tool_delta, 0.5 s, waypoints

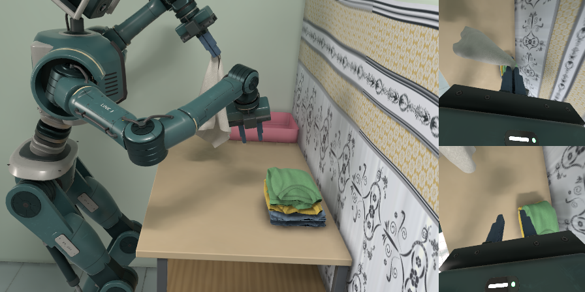R 117 444 1211, 21 87 44, 97 -23 1, 34. L 3 245 1371, 62 79 1, 76 -60 -26, 2. Base. Camera 646, 2 37 93, 100 -6 0

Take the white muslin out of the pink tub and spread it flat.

R497476499512536504504 L500500500500500500502 B500500500
